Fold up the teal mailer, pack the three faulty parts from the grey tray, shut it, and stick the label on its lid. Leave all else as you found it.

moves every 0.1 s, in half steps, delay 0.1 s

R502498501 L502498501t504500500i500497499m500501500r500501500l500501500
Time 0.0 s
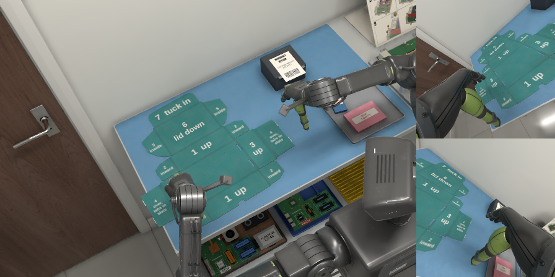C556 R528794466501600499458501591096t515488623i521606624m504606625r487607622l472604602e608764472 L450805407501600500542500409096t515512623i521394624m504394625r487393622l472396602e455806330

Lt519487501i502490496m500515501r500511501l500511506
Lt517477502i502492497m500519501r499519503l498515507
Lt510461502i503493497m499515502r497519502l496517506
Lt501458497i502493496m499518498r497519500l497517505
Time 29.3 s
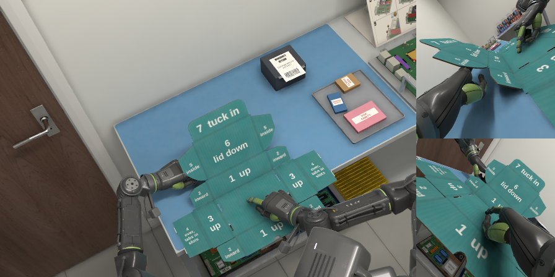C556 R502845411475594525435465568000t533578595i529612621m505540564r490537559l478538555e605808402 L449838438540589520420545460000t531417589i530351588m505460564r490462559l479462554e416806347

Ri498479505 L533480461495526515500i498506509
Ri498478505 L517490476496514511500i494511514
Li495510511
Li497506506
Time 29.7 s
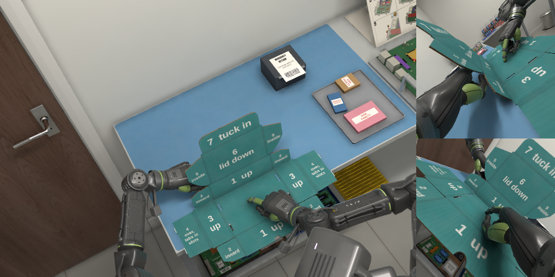C556 R502845411475594525435465568000t533578595i529611620m505540564r490537559l478538555e605808402 L454835432535593512412537470000t531417589i526357598m505460564r490462559l479462554e415802347

R503498499500500500500i498478506 L503498499500500500500i501495494
Ri498477506 Li505494494
Rt500500499i498482504 L503496499i508495494
Rt500501499i498484503 Li509495494
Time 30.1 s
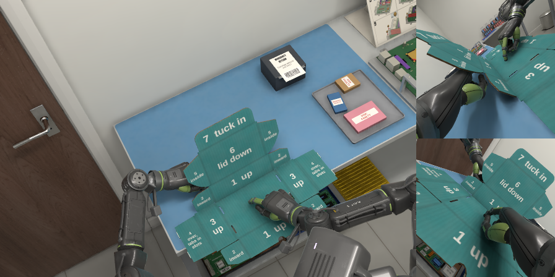C556 R502844411473593526436462567000t533577596i529601624m505540564r490537559l478538555e606808402 L454835432535593511412537470000t531417589i524361602m505460564r490462559l479462554e415802347

Ri498486502 Li508495494
Ri497488502 Li505495494
Ri497490502 Li501495493
R505512498 Li496495493
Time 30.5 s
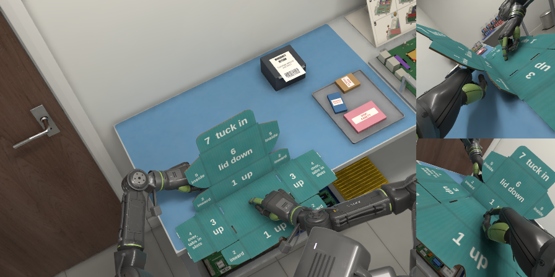C556 R502844411473593526436462567000t533578595i529600624m505540564r490537559l478538555e606808402 L453835432535593511412536470000t531417589i531357598m505460564r490462559l479462554e415802347

R507520498494500492500i498492501 L506494494501504504500i493495493
R510534495490500486500i498493501 L511492487498508512500i493495493
R513542494489500483500i498493501 L515492482495512520500i497495493
R511540498i499495502 L516494480493510525500i503495493
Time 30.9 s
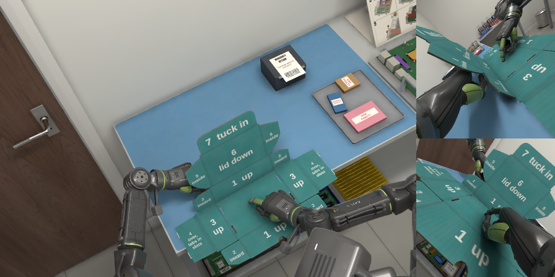C556 R502845410475594525435465567000t533578595i528607622m505540564r490537559l478538555e606808402 L454834430529595509409531472000t531417589i521355595m505460564r490462559l479462554e415801347

R508536503490502486500 L513492481491508531500i512496494
Ri500489504 L510488484491506533500i514496494
L510484489490504535500i514498495
Ri500487505 L510484489490502535500i514501499
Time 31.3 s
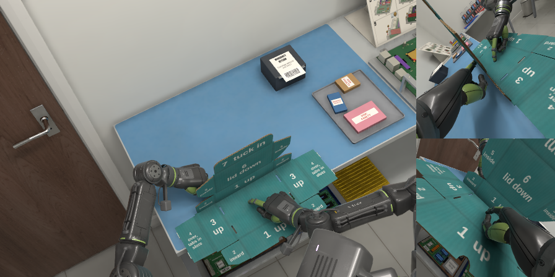C556 R503846409475594524434465567000t533579593i528612620m505540564r490537559l478538555e606808402 L456832426511599503404511475000t531417589i527350588m505460564r490462559l479462554e414796349

L512482491490502535500i509506507
Rt500498502i500486505 L512482491490502535500i501512515
Ri499485505 L512482491492500535500i491511515e511466523
L512484489492500535500i485512514e513466524
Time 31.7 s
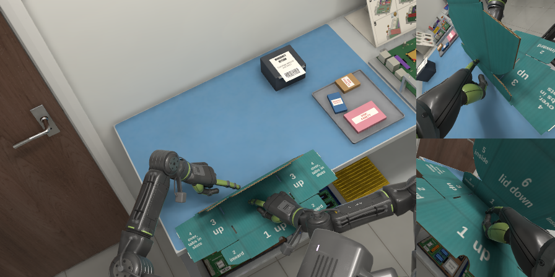C556 R503846410475594524435465567000t533579593i529613620m505540564r490537559l478538555e606808402 L457828423485599496404485476000t531417589i536352590m505460564r490462559l479462554e415790353

Rt500498502i499484505 L510488491489498537500i485512513e518470527
L511490493489496538500i485512513e523472531
Ri499483505 L513494494488494540500i486511512e528474535
Rt500497502 L513500492487494542500i486510510e531476538
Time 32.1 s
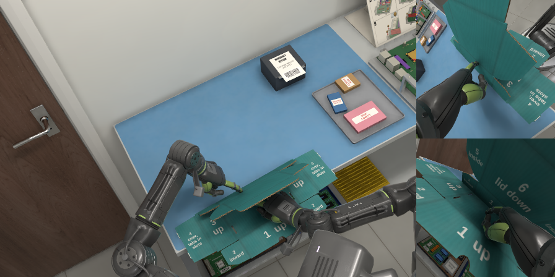C556 R503845410475594524435465567000t533579594i529612620m505540564r490537559l478538555e606808402 L460822419460591490412458478000t531417589i523359600m505460564r490462559l479462554e419783358

Rt500498502i499483505 L519498490490496535500i499501502e529480531
Ri499483505 L512502489495498521500i513493494e516490516
L505508491497500509500i514490490e506498506
L506508494496502505500i514495495
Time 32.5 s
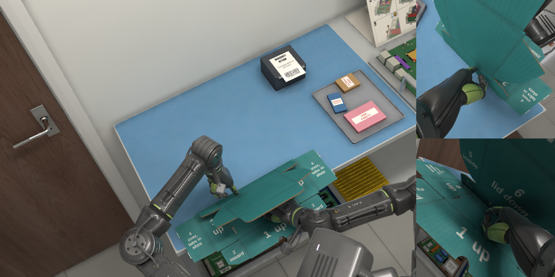C556 R503845410475594524435465567000t533578594i529611621m505540564r490537559l478538555e606808402 L462821417443581485423441477000t531417589i515363603m505460564r490462559l479462554e424779364

Ri498483505 L508508494i514495495
Rt499499502
Ri498482505 L503508497496504501500
hold
